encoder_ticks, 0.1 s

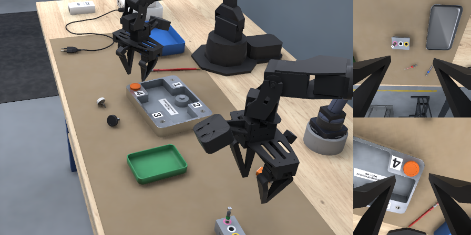R joints 22 8 109 0 63 173, 396 -331 925, -1 -1 -100, 50 -87 0, 52. L joints 39 3 95 -3 82 40, 355 243 1028, 3 4 -100, -1 100 4, 66. Camera 686 709 1552, -30 -76 -58, -94 33 5
2304,2138,3294,2047,2769,4011,52,2494,2083,3132,2016,2979,2501,66

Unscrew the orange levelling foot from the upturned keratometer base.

2304,2160,3296,2049,2740,4013,46,2494,2083,3132,2016,2979,2501,66
